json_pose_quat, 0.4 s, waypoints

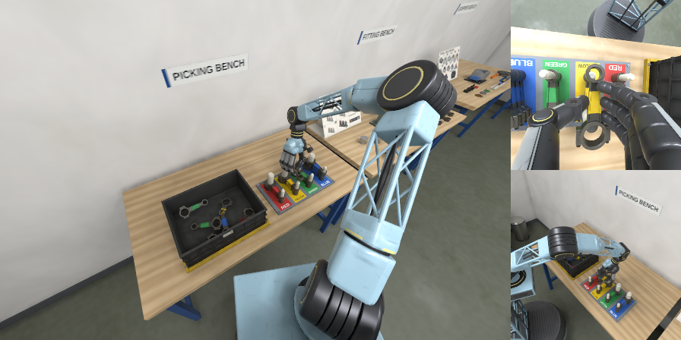R 655 -106 946, -33 5 -94, -36 92 17, 16, tips 0 -23 175, 30 10 177, 0 17 178, -30 18 178. Base. Camera 19 191 1669, 67 -10 -73, -15 -99 0
{"arm": {"position": [0.655, -0.106, 0.946], "rotation": [0.161, 0.196, -0.966, -0.058], "gripper": 0.016, "thumb": [0.000, -0.023, 0.175], "index": [0.030, 0.010, 0.177], "middle": [0.000, 0.017, 0.178], "ring": [-0.030, 0.018, 0.178]}, "base": [0.000, 0.000, 0.000]}

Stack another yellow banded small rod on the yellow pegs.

{"arm": {"position": [0.656, -0.105, 0.921], "rotation": [0.164, 0.203, -0.963, -0.072], "gripper": 0.002, "thumb": [0.000, 0.000, 0.165], "index": [0.030, 0.006, 0.176], "middle": [0.000, -0.004, 0.168], "ring": [-0.030, 0.003, 0.172]}}
